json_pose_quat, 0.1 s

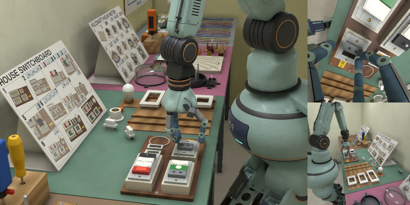R 281 103 77, 0 -1 -100, 90 -43 1, 37, tips 0 -60 146, 8 6 147, -9 5 147. Base. Camera 548 1079 611, -18 -90 -39, -98 21 -3
{"arm": {"position": [0.281, 0.103, 0.077], "rotation": [0.006, 0.846, 0.533, -0.004], "gripper": 0.037, "thumb": [0.000, -0.060, 0.146], "index": [0.008, 0.006, 0.147], "middle": [-0.009, 0.005, 0.147]}, "base": [0.000, 0.000, 0.000]}

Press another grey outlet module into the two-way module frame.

{"arm": {"position": [0.268, 0.109, 0.074], "rotation": [0.001, 0.844, 0.536, 0.003], "thumb": [0.000, -0.061, 0.146], "middle": [-0.009, 0.004, 0.146]}}
